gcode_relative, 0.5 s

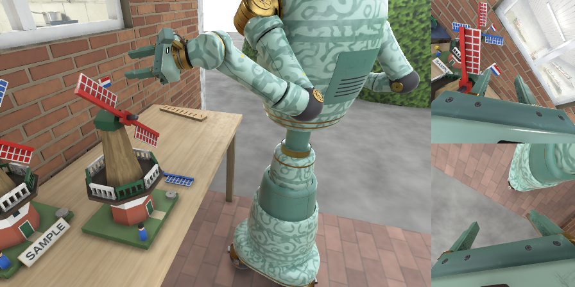R 132 -318 888, -1 1 -100, 0 100 1, 110. L 1 620 1261, 59 79 -19, 70 -37 62, 52. Base. Camera -645 718 1402, 77 -39 -51, -46 -89 -1

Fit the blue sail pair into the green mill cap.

T2 G91 G1 X69.3 Y-7.1 Z-66.8 A-6.7 B18.3 C-5.6 S51.8
